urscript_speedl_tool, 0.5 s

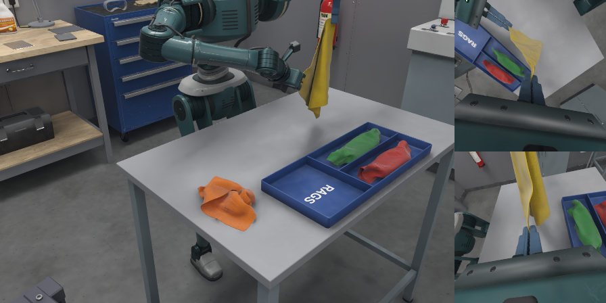R 209 464 1232, 51 57 64, 77 2 -63, 2. L 325 279 1306, 0 100 -1, 28 1 96, 2. Base. Camera 665, -1 49 87, 100 2 0

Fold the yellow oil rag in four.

speedl(in_tool([-0.018, -0.006, -0.103, -0.09, -0.45, 0.06]), a=5) # right
rq_move(255) # right
speedl(in_tool([0.016, -0.015, 0.019, 0.00, -0.01, -0.51]), a=5) # left
rq_move(255) # left
set_base([0.000, 0.000, 0.000])
